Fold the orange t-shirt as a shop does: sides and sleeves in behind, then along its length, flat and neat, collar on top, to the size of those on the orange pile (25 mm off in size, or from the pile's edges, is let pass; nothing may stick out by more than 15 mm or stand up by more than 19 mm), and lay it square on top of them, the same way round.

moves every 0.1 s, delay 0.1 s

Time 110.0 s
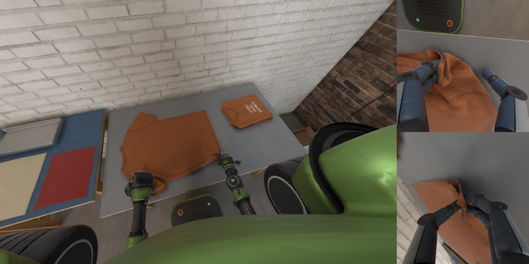C558 R533702325483579559503561420000t500492643i512510645m488508644e565638200 L420709273500600500403500474071t500544645i512457647m488455647e447650192 E485558

L504494501m500502500
L505490501500501500500
L505485502500504500500
L505481503500507500500
L504479503500510500500
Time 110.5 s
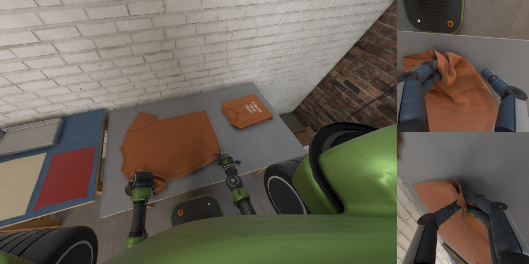C558 R533702325483579559503561420000t500492643i512510645m488508644e565638200 L422705273500600500403500476070t500544645i512457647m488457647e446650192 E485558

L502480502500512500500
L500483501500515500500
L498485501500517500500
L496487501500519500500
L494488500500519500500
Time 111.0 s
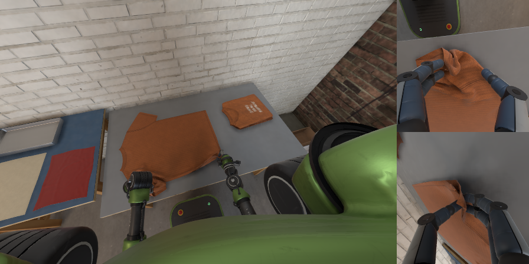C558 R533702325483579559503561420000t500492643i512510645m488508644e565638200 L422698274500600500400500494070t500544645i512457647m488457647e445649190 E485558

L493490500500520500500
L493491500501520500500
L494493500501520500500
L494495500500520501500
L494497500500520501500
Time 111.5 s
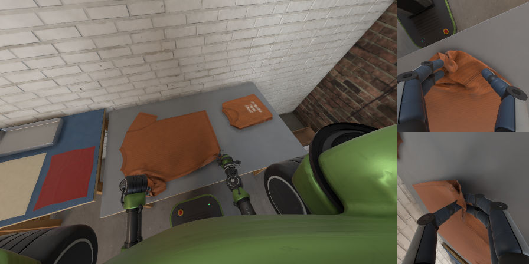C558 R533702325483579559503561420000t500492643i512510645m488508644e565638200 L420695274500600500402500521070t500544645i512457647m488457647e448648186 E485558

L495498500500520501500
L495499500501520500500
L495499500501520500500
L495499500501519500500
L496499500500517500500
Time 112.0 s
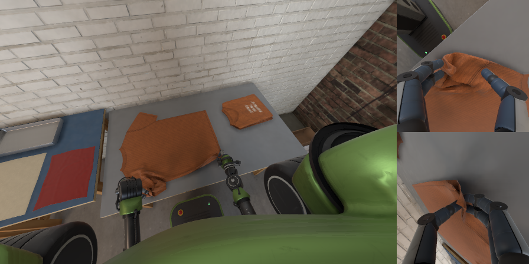C558 R533702325483579559503561420000t500492643i512510645m488508644e565638200 L418694274500600500412500547070t500544645i512457647m488457647e453646183 E485558

L497499500500514500500
L498499501500511500500
hold
L499500500500504500500
hold
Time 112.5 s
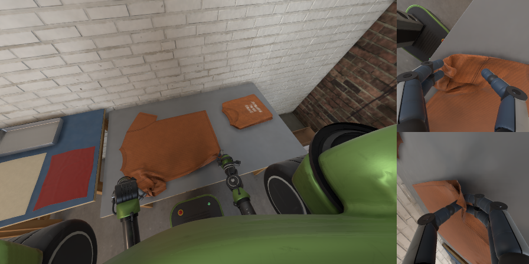C558 R533702325483579559503561420000t500492643i512510645m488508644e565638200 L417694274500600500420500560070t500544645i512457647m488457647e457644182 E485558

hold
hold
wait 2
L503500500500501500500t500506500i500494500m500494500
L506500500499503500500t500508500i500492500m500492500
L511501501499506499500
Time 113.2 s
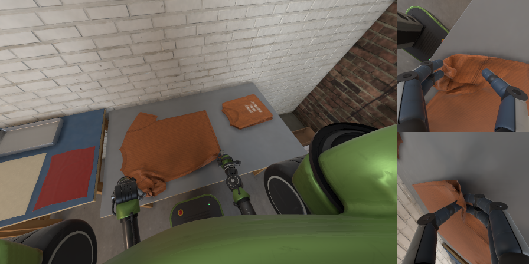C558 R533702325483579559503561420000t500492643i512510645m488508644e565638200 L417694274500600500421500562074t500546645i512455647m488455647e457644182 E485558

L514502501498508499500
L517504501497511498500
L518505501496512498500
L517507500496513498500
L515508500497513498500
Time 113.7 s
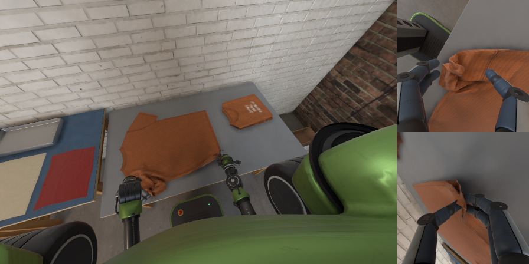C558 R533702325483579559503561420000t500492643i512510645m488508644e565638200 L423695274501600496430504571085t500552645i512449647m488449647e454644180 E485558

L512510499498512498500
L510511498499510499500
L509514498500508499500
L507517498500507500500
L506519498500506500500
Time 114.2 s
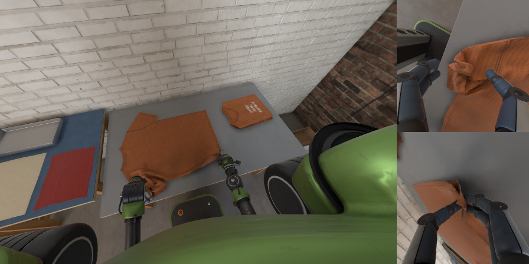C558 R533702325483579559503561420000t500492643i512510645m488508644e565638200 L427700274502600493441507580085t500552645i512449647m488449647e451643179 E485558

L504518498500506499500
L503516498500505499500
L501512498
L501508499501502500500
hold
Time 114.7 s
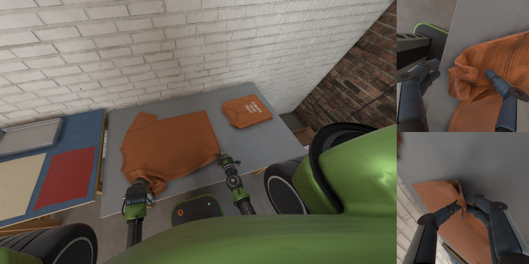C558 R533702325483579559503561420000t500492643i512510645m488508644e565638200 L429706273502600493446507584085t500552645i512449647m488449647e451643178 E485558

hold
L500500500
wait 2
L500500500499500500500t500498500i500501500m500501500
L500500499t500494500i500504500m500504500
Li500505500
L500500498t500495500i500505500m500504500
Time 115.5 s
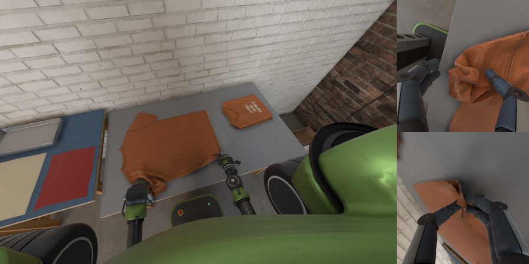C558 R533702325483579559503561420000t500492643i512510645m488508644e565638200 L429706273502600493447507584083t500550645i512450647m488450647e451642177 E485558

Lt500496500i500505500m500504500
L500500498t500495500i500505500m500505500
Lt500495500i500505500
L500501499t500495500i500505500m500505500
L500501499t500495500i500505500m500505500
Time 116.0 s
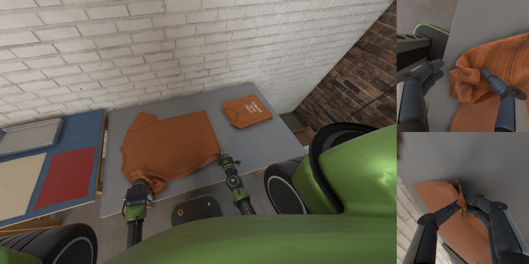C558 R533702325483579559503561420000t500492643i512510645m488508644e565638200 L429707272502600493447507584068t500542645i512457647m488456647e451642177 E485558

Lt500495500i500505500m500505500
L500500498t500495500i500505500m500505500
L500500498t500495500i500505500m500505500
L500500498t500495500i500505500m500505500
Lt500495500i500505500m500505500
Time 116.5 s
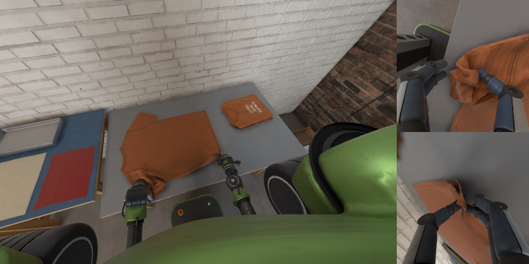C558 R533702325483579559503561420000t500492643i512510645m488508644e565638200 L429707272502600493447507584055t500535645i512464647m488463647e451642176 E485558

L500500499t500495500i500505500m500505500
L500500499t500495500i500505500m500505500
L500500498t500495500i500505500m500505500
Lt500495500i500505500m500506500
L500501498t500495500i500505500m500506500
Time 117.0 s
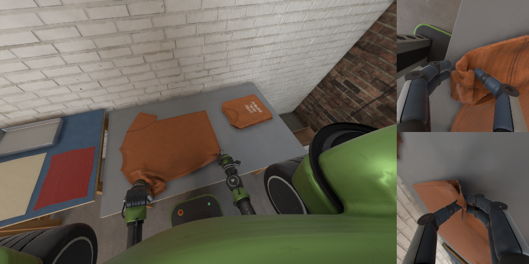C558 R533702325483579559503561420000t500492643i512510645m488508644e565638200 L429707271502600493447507584041t500528645i512471647m488470647e452641176 E485558

Lt500495500i500505500m500506500
L500501498t500495500i500505500m500506500
Lt500495500i500505500m500506500
L500500498t500495500i500505500m500506500
Li500505500m500505500
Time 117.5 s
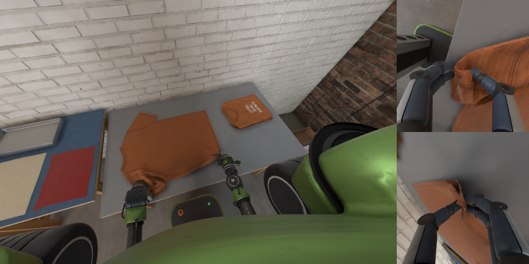C558 R533702325483579559503561420000t500492643i512510645m488508644e565638200 L429707270502600493447507584026t500521645i512478647m488478647e452641175 E485558

Lt500495500i500505500m500506500
Li500505500
Lt500497499i500502499m500503499
Lt500492497i500506498m500507498
Lt500488495i500509497m500510496
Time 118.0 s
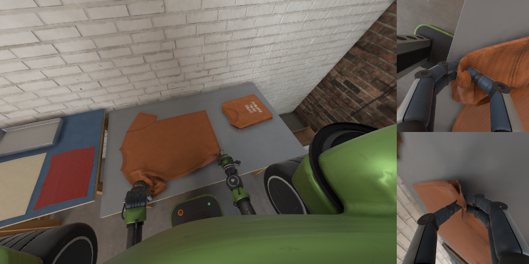C558 R533702325483579559503561420000t500492643i512510645m488508644e565638200 L429707270502600493447507584013t500515645i512484647m488485647e452641175 E485558

Lt500490496m500508497
Lt500493497i500507498m500507497
Lt500494498m500506498
Li500504499
hold
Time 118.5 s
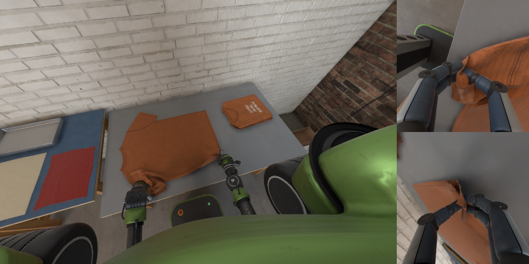C558 R533702325483579559503561420000t500492643i512510645m488508644e565638200 L429707270502600493447507584000t500507642i512492644m488491645e452641175 E485558

Lt500494498m500507498
Li500504499
hold
Lt500493497i500505498
Lm500508497
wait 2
R500499501499501500500 L500497500
R500498502498502500500 L499493501
R501496503496503500500 L498488502500499500500
R501496503493503500500 L497484503
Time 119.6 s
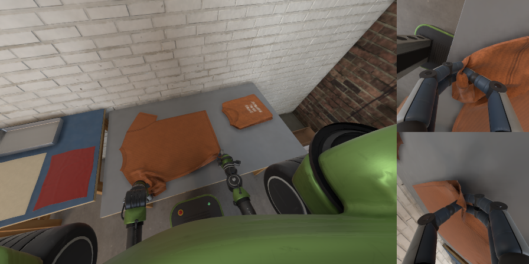C558 R533702325484579559502560420000t500492643i512510645m488508644e565638201 L429706270502600493447507584000t500507643i512493645m488491645e452641175 E485558

R500496504491504500500 L496480505500498500500
R499496504489504500500 L495476507500498500500
R498496504488504500500 L495474508500497500500
R498496505487505500500m500493498 L494473510500497501500
R499496506488505500500 L494474511
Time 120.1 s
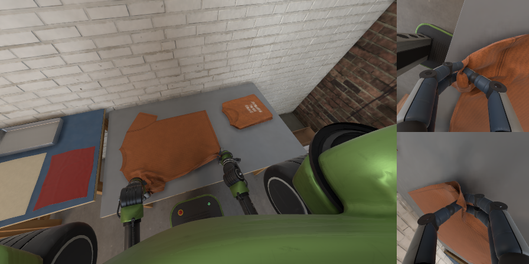C558 R534700327487586549497550413000t500492643i512510645m488509645e566640204 L427698272502600493444507583000t500507643i512493645m488491645e453642177 E485558

R499495506489505500500 L494474512499498500500
R499495506490504500500 L494474514
R499495507490504499500 L493474515
R500495508490505499500i500492497m500493497 L493475517498500500500
R500495509490505499500 L493476518
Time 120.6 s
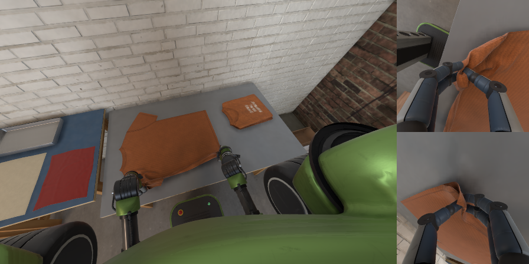C558 R534698329490592537491537407000t500492643i512510645m488508645e564644209 L425687277502600493443507582000t500507643i512493645m488491645e453646184 E485558

R500495509491505499500 L493477520498500500500
R500496509491505499500 L493478521
R500496509491505499500 L493481522498500499500
R499497508491505499500 L493483522
R499497509491504499500 L492485523498501499500
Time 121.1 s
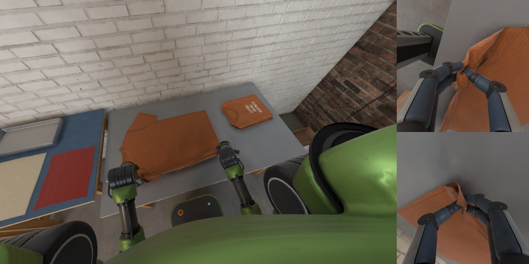C558 R537697339494596526485525404000t500492643i512510645m488508645e565648225 L425679293502599490443509582000t500507643i512493645m488491645e453651204 E485558

R499497509491504499500 L492486524498501499500
R499497510491504499500 L492488525497501499500
R499498510492504498500 L492489526497501499500
R499498510492504498500 L492489527497501499500
R499498510492504498500 L492490527498502499500
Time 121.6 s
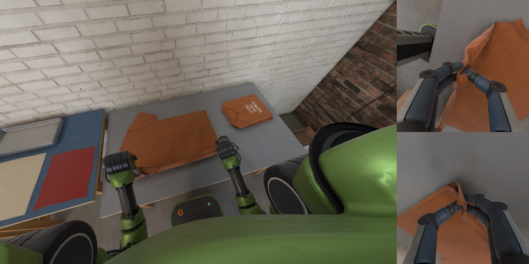C558 R537696343496599515480514403000t500492642i512510646m488508645e561652235 L422674302504599487444513582000t500507643i512493645m488491645e450655219 E485558

R499498509492504499500 L492492526498502499500
R499498508492504499500 L493494524
R499498507494504499500 L494495520498501500500
R499498505495503499500 L496496516
R500499503
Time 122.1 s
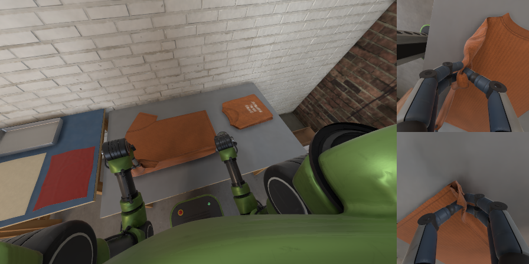C558 R536696346498600505475504403000t500492642i512510646m488508645e558655244 L419672312504599484446516583000t500507643i512493645m488491645e446657233 E485558

R500499501 L499498505
hold
hold
hold
L500500499
hold
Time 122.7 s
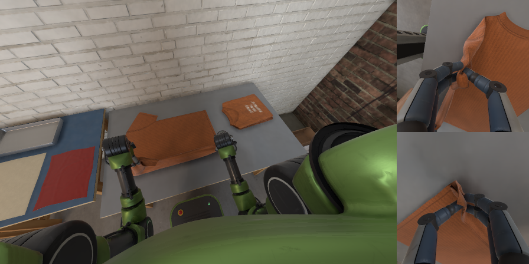C558 R536696347499600503474503403000t500492642i512510646m488508645e558655247 L419671314504598483446516583000t500507643i512493645m488491645e445657237 E485558

hold
R500499500499500500500 L499500502499500500500
R500499502498501500500 L498500506
R499500504497501500500 L496501513497500499500
R499500506495502499500 L495502518496501498500
R499501507494502499500 L494503523495501498500
R498501509492503499500 L493505526494501498500
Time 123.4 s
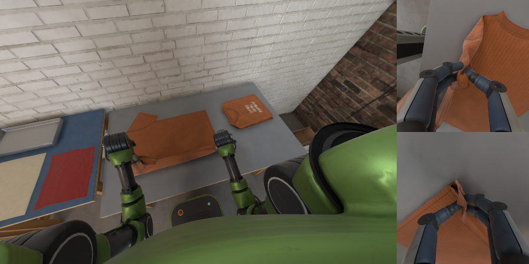C558 R536696348499600500473500404000t500492642i512510646m488508645e557656250 L418672317505598481446519582000t500507643i512493645m488491645e444656242 E485558

R498501509492503499500 L492506528493501498500
R498501510491503499500 L492508528493500498500
R498502509491503499500 L492509527493500498500
R498502510491503500500 L492510526494500498500
R498502509491503500500 L493511526494501498500
